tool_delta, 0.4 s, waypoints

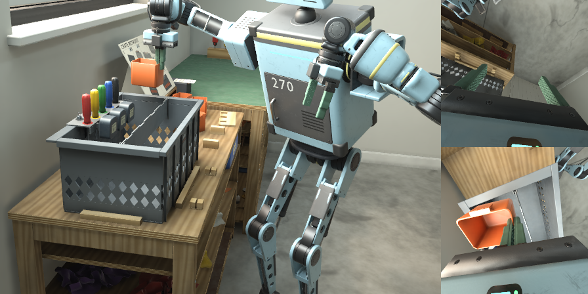R -195 338 1659, -1 100 4, 96 2 -26, 2. L 269 338 1217, -20 98 -3, 12 0 -99, 110. Base. Camera 703, 2 36 93, 100 -5 0

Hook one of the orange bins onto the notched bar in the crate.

R401540493501499404498 L500500500500500500500 B500500500
